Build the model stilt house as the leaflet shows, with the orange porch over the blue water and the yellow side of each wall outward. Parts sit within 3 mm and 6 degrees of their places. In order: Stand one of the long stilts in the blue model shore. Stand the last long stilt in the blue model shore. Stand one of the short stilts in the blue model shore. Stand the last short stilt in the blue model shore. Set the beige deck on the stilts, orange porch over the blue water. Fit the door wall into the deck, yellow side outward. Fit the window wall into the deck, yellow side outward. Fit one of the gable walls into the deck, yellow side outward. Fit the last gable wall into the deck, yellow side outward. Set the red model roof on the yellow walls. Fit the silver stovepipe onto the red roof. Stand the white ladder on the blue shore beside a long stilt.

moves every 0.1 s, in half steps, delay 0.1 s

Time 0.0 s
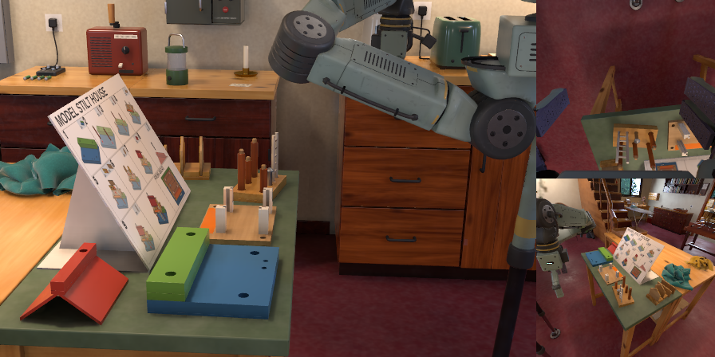C518 R563578623500600500480500402120e512542553

hold
B503498502
B510492507
B519483514
B528475521
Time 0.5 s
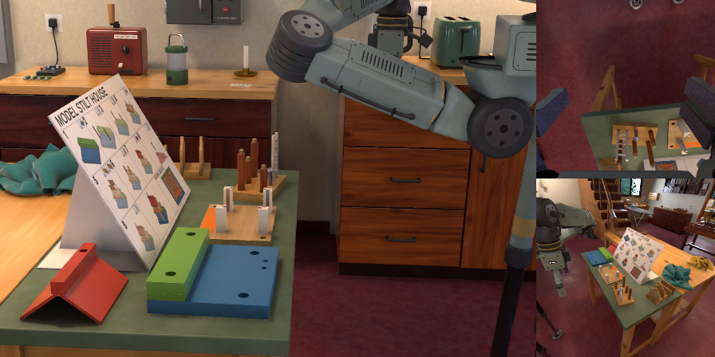C518 R560577624500600500481500402120e510542554

B536469527
B541466530
B544464533
B543464532
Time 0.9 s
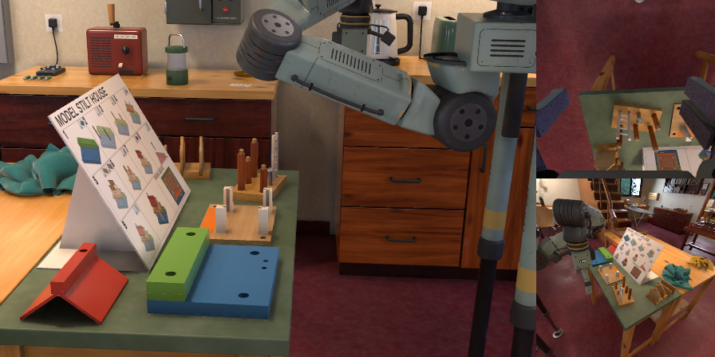C518 R541578633500600500489500401120e498542558

B541466531
B536470527
B529475522
B520482516
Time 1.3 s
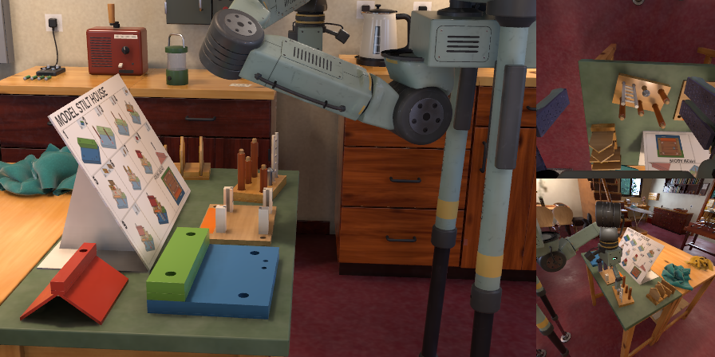C518 R518578640500600500498500400120e482542562

B512490509
hold
hold
hold
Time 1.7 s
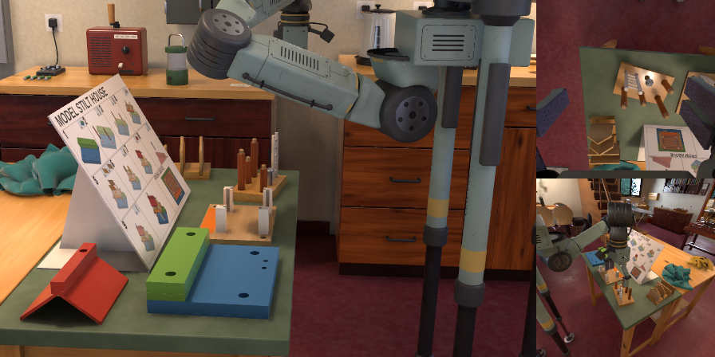C518 R513578641500600500500500400120e476542563

hold
hold
hold
hold
R482508500
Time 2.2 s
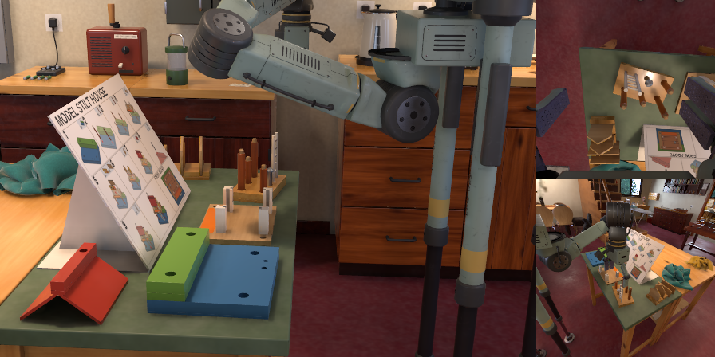C518 R513578641500600500500500400120e477542562

R460518502
R439530504e505502470
R429538505e508500467
R427544502e499522474
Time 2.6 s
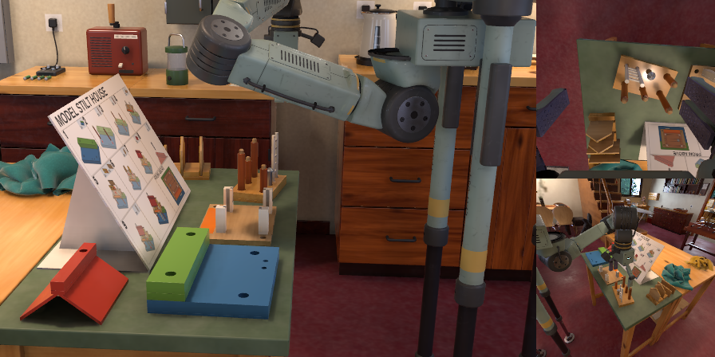C518 R506581642500600500500500400120e477544559

R433548503502502500460e494534483
R453546503500502502460e493528487
R476536501500500502460
R490522501500500502460
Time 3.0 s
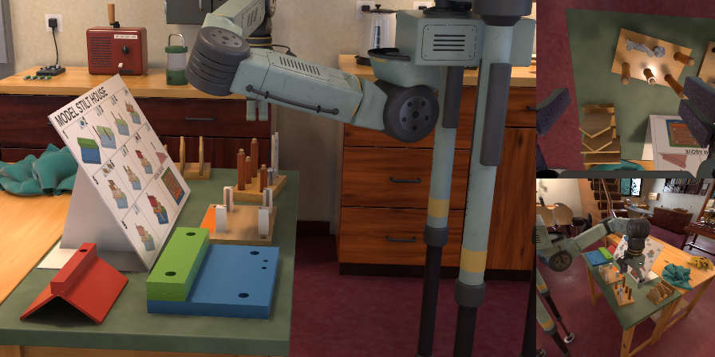C518 R492591642501600500499500400115e476549555

R496508500502500502460
R500500500502500500460
R502498500500500500460
R500500500500500500460
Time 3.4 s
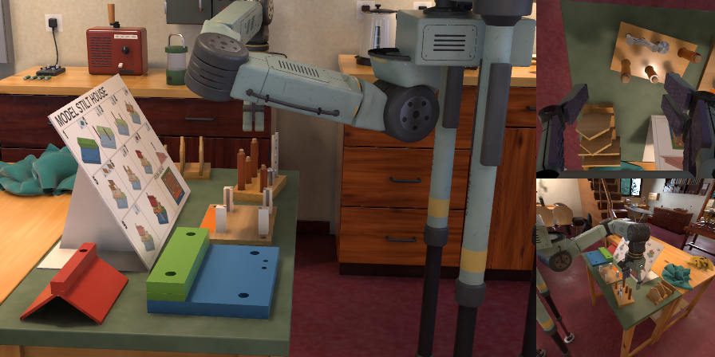C518 R491594642500600500499500400081e476551555

R500500500500500500467
hold
hold
hold
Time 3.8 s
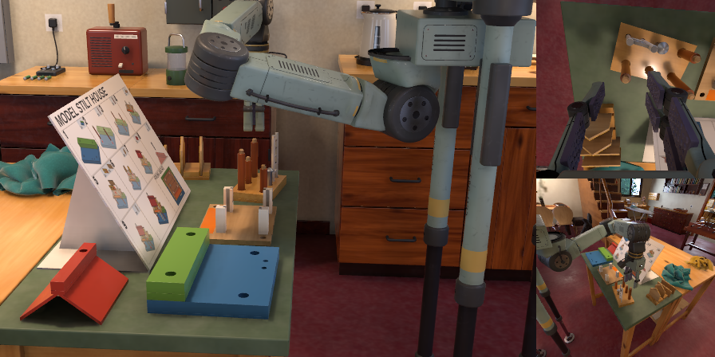C518 R491594642500600500499500400044e476551555

hold
R500522500
R500542502
R500552500
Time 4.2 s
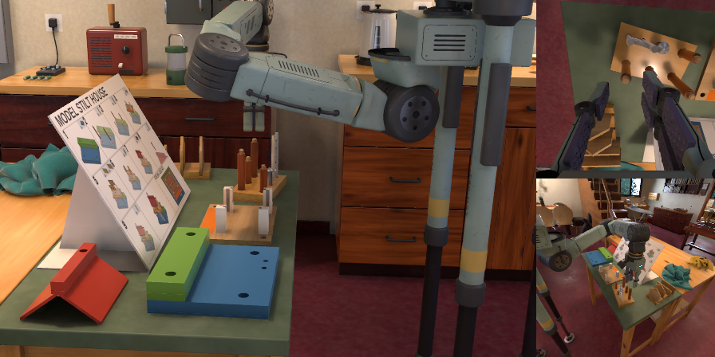C518 R491595642500600500499500400038e475552555

R500548500
R500546500
R500544500500500500485
R500536500
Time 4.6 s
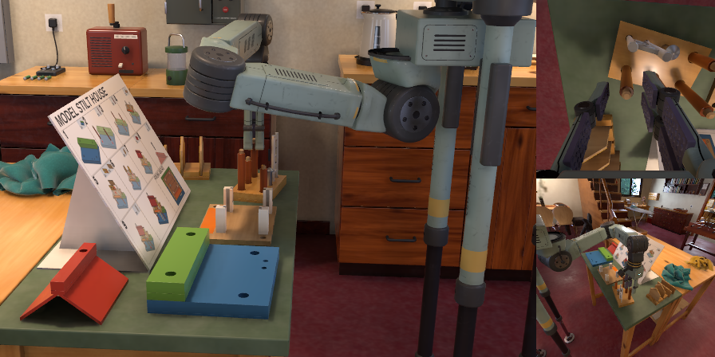C518 R491606642500600500499500400039e474557554

R500524500
R500510498
hold
R500500500
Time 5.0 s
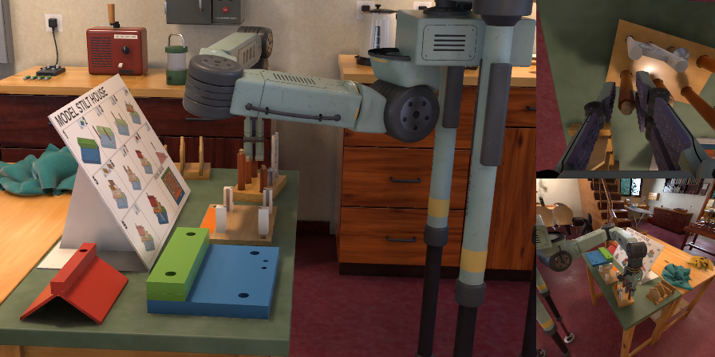C518 R491612642500600500499500400024e474559554

R500500500500500500483
hold
hold
hold
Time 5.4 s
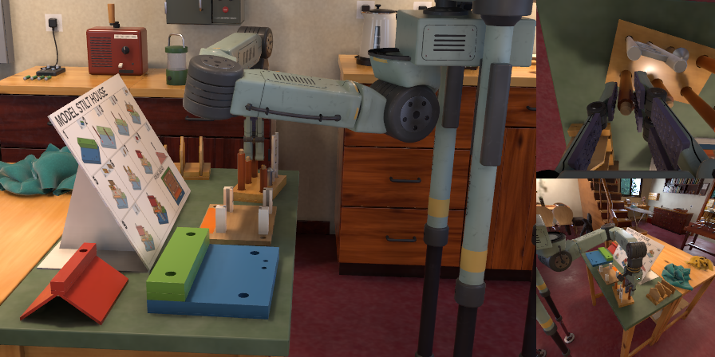C518 R491612642500600500499500400016e474559554

hold
hold
hold
hold
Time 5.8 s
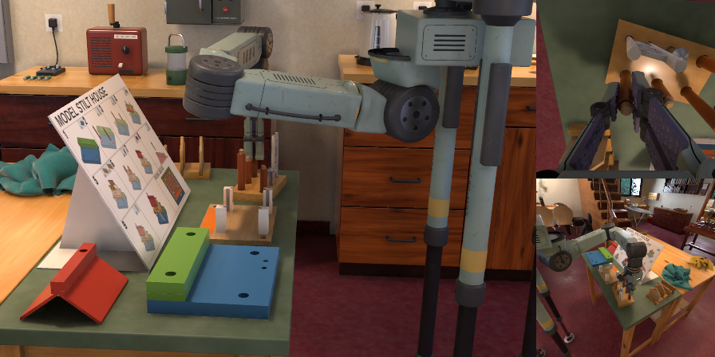C518 R491612642500600500499500400014e474559554

hold
hold
R500474500
R500446500500498500500
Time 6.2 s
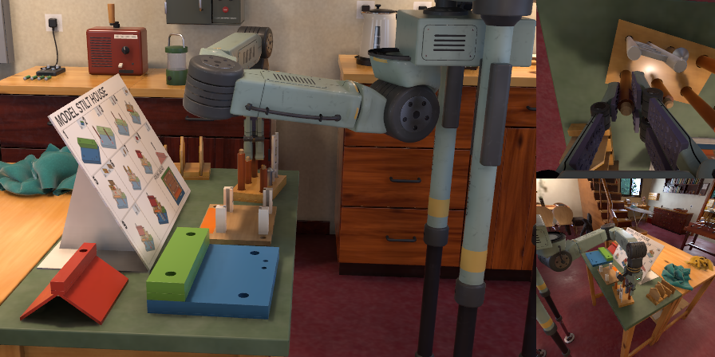C518 R491611642500600500499500400013e474559554

R501422490
R501406476500496500500
R499408452500492500500e531442455
R499420430498490500500e546436430
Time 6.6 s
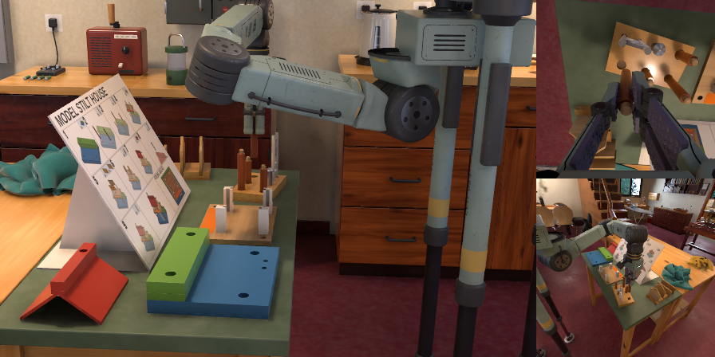C518 R491594639500600501502501400013e476552552

R499438411498488500500e551458415
R498456403498486498500
R497470393498484498500e557504403
R500480391498484500500e577490398
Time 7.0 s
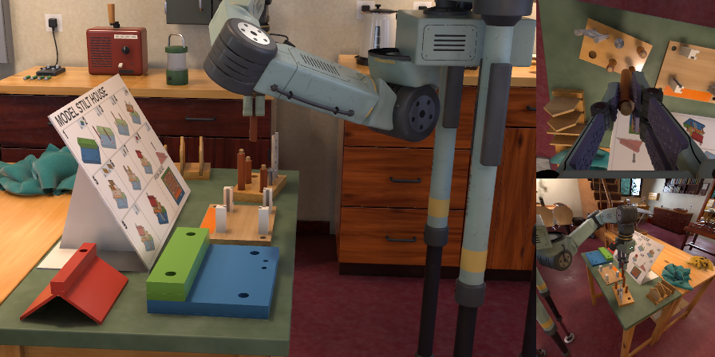C518 R490581620500600501512501401013e486544534

R500488389498484500500e587494399
R500494391498484498500e594498407
R498502391498484498500e606498413
R500506389498484500500e621490420
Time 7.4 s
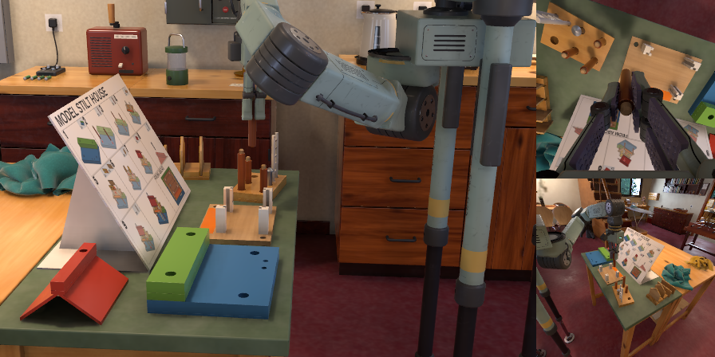C518 R490579596500600501523501403013e505543513

R500508387498482500500e620502430
R500510389498482500500e621504442
R498514391500484500500e623498457
R499514393498484500500e618496468
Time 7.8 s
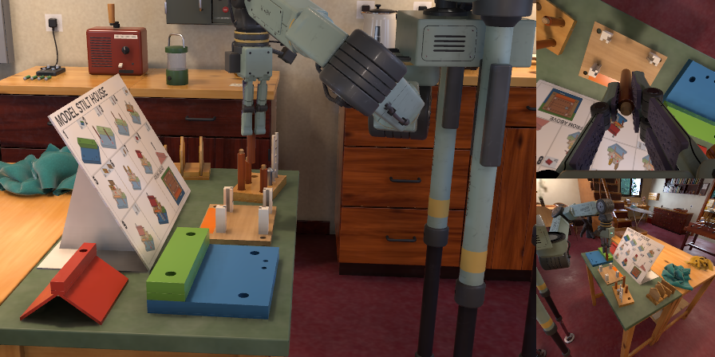C518 R490581572500600501536501407013e531544498

R499516393498484500500e611500478
R499520391498484500500e602504487
R497522393498484500500e586518487
R499524393498484500500e579510496
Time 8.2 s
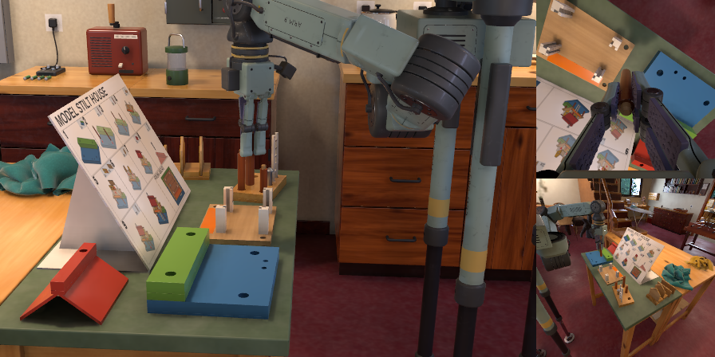C518 R490585549500600500546500411013e555544492

R499526393498484500500e572500504
R499526393498484502500e562510503
R497528393498484502500e549526497
R497530395498484500500e532526497
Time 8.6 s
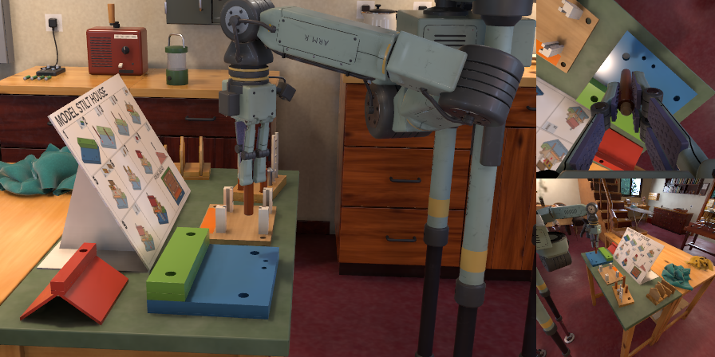C518 R490590526500600500557500418013e571547492

R497534395500484500500e534508504
R499536397498484500500e531492507
R499538399498486502500e522502504
R496540409498488502500
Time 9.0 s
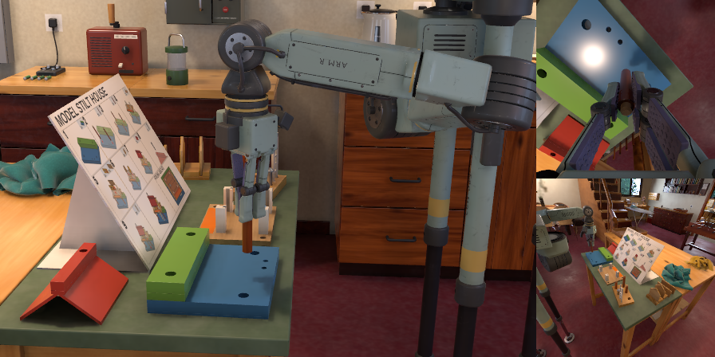C518 R490598503500600501566500425013e578550492

R497540433498490500500
R498536462498494500500
R498522484
R498508496
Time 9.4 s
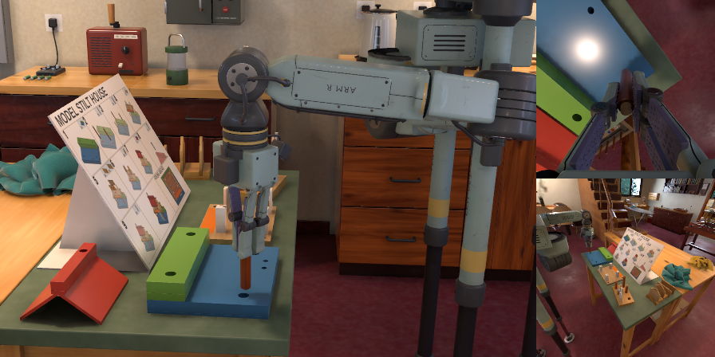C518 R490606490500600500570500429013e580554491

hold
hold
R498502502
R496506502
R496510502
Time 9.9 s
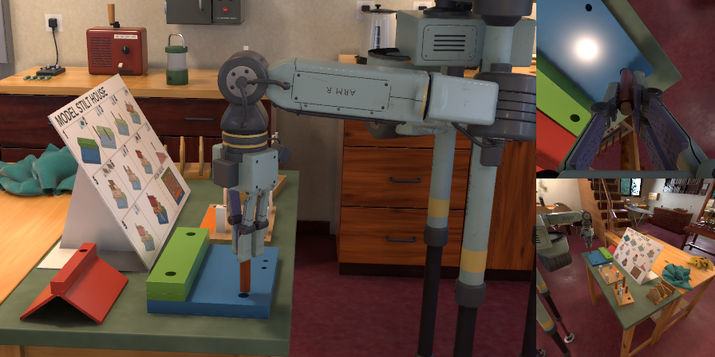C518 R490606490500600500570500429013e579554491

R496510500
R498510500
R500510500
R500510500
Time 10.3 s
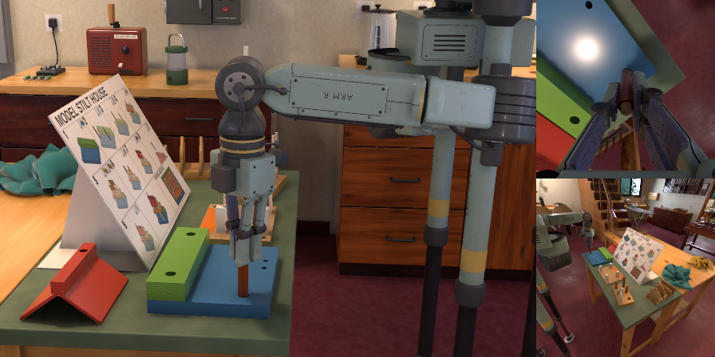C518 R489608490500600500570500429013e579555491

R500510500
R500510500500498502500
R500510500
R500510500
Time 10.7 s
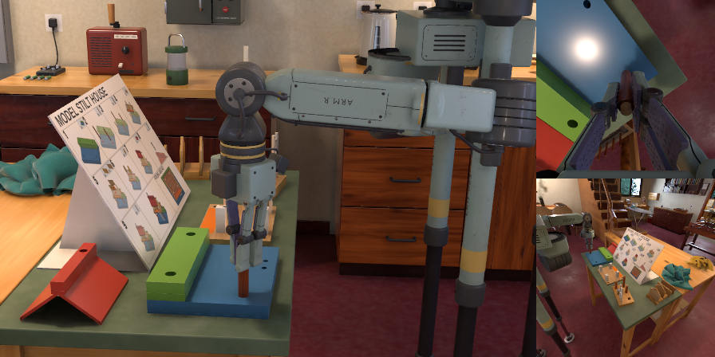C518 R489610490500600500571500429013e579556491

R498510500
R498508500
hold
hold
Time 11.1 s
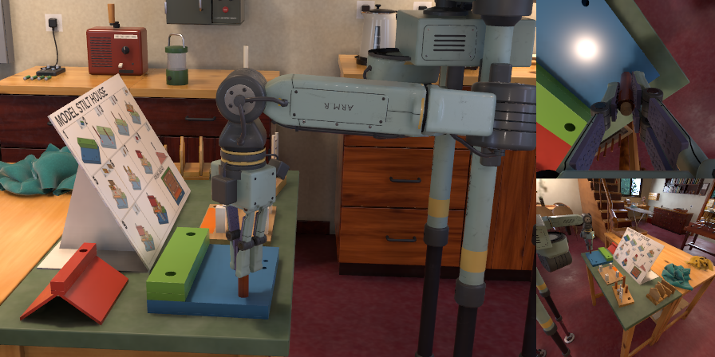C518 R489612490500600500571500430013e579557491

R500502500500500500516
hold
R500500500
hold
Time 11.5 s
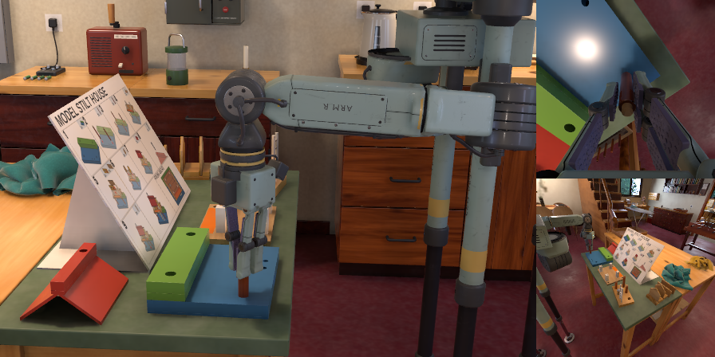C518 R489613490500600500571500430020e579557491

R500496500
R500478500
R500452502500500500509
R501426508
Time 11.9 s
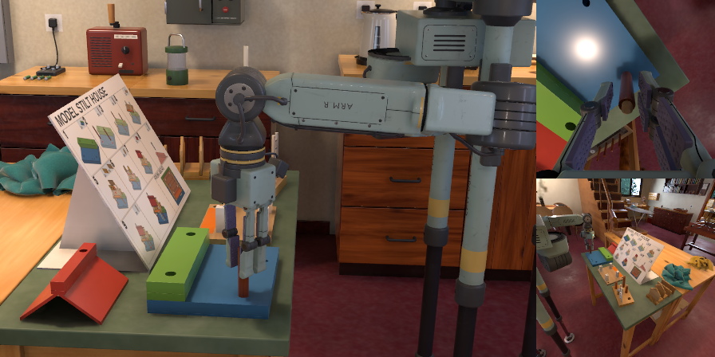C518 R489611490500600500571500430029e579557491

R500414518500498500500
R497422546500494500500
R496442578500492500500
R496460596500490500500
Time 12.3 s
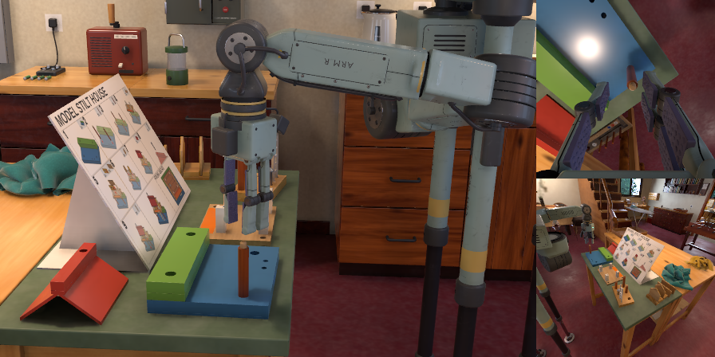C518 R489594495499600499572500431038e578548493

R495470602502488500500e483462510
R495478604502488498500e479458512
R497482604502488498500e473464509
R497484608502488500500e458492498
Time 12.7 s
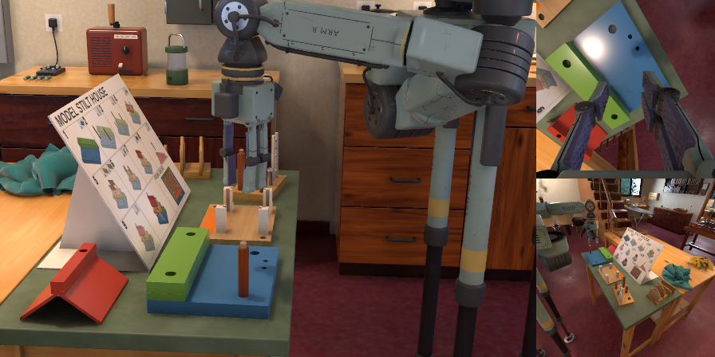C518 R488587516500600499578500437038e575539495

R495488606502488500500e450498495
R495490608502488500500e434506493
R497492606502486500500e430500499
R497494608502486500500e420504499
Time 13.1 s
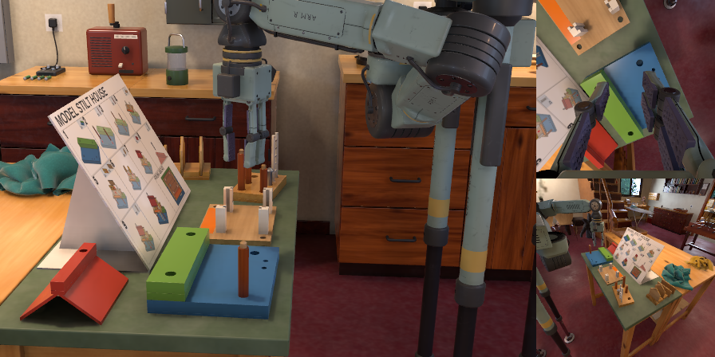C518 R487583539499600499583500445038e564537495

R495494606502488500500e416490511
R495498608502488498500e408492514
R497500604502488500500e409490523
R497502606502488500500e401496528
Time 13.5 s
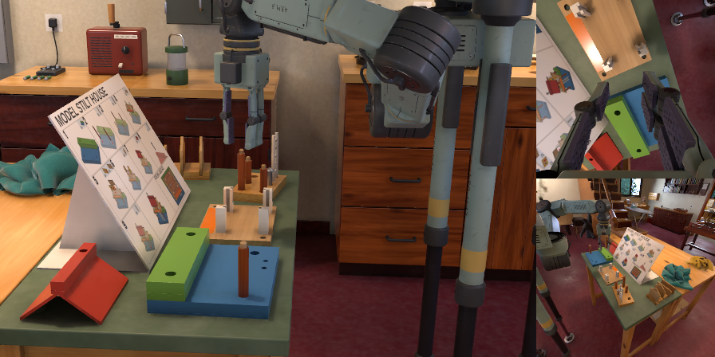C518 R486582562500600499588500453039e546536497

R495502608502488500500e392500537
R495506606502488500500e390502547
R495508606502488500500e388510554
R495512604502488500500e391512563
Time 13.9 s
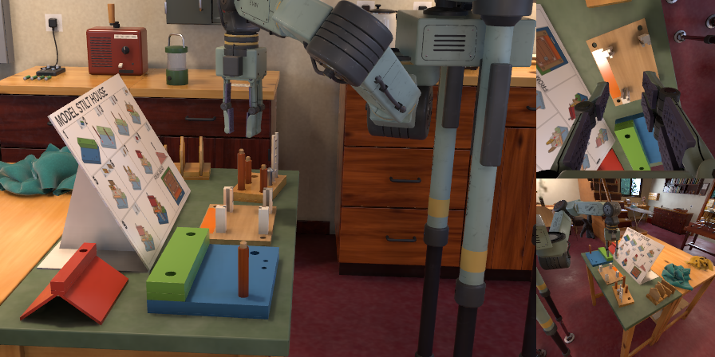C518 R485583585500600499592500461038e523535505

R495516604502488500500e398512572
R495524600502488500500e408514575
R496532594502488500500e416522573
R497538566502492502500e444518554
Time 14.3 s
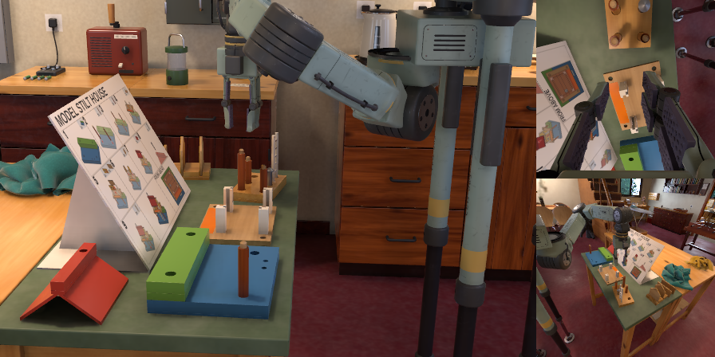C518 R484586608500600499595500470038e501537520

R498538538502496502500
R498526518
R499510506
R500502500500500500500
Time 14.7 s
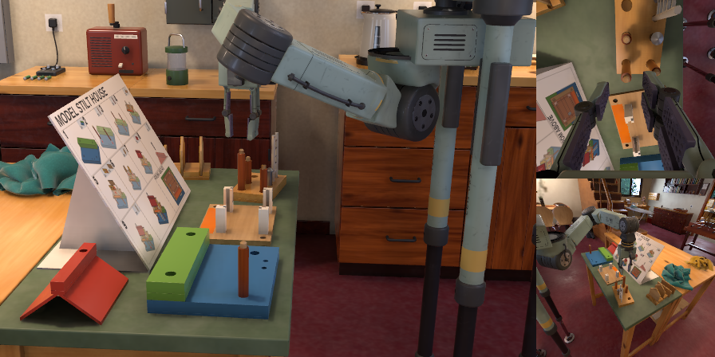C518 R484594618500600500597500474039e492539529

hold
hold
R498520498
R498542496
R500550498
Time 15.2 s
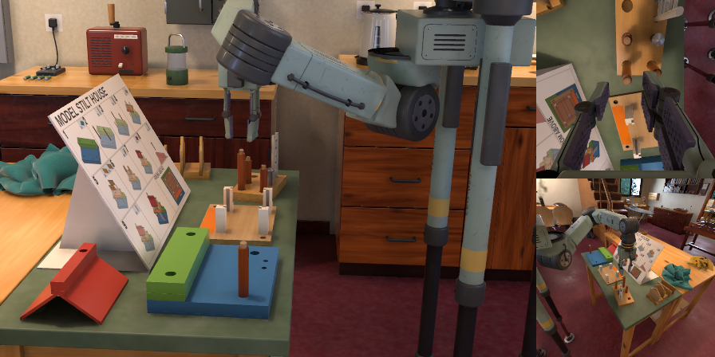C518 R484595618500600500597500474038e492540529

R500546500502500500500
R502546500
R500544500500500500486
R500536500500500500500
